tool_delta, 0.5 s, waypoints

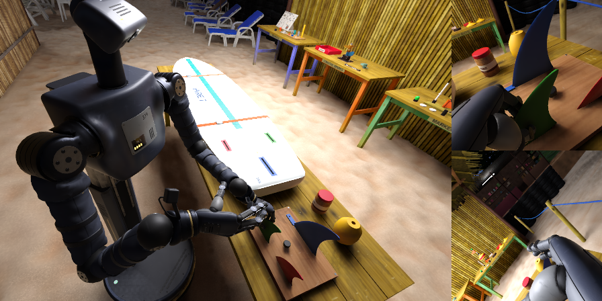R 82 442 355, 53 10 84, 85 1 -53, 96, tips 15 -12 123, 21 106 124, 4 106 125, -13 107 122, -28 104 102. L 239 821 504, 14 92 -36, -97 7 -22, 2, tips 16 -41 122, 20 -59 125, 4 -57 124, -12 -55 122, -28 -58 109. Base. Camera 895, 6 64 77, 100 -9 0

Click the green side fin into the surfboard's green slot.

R500500500 L513491437500500500498t501491497i500508498m500502500r500503499l500501500 B500500500
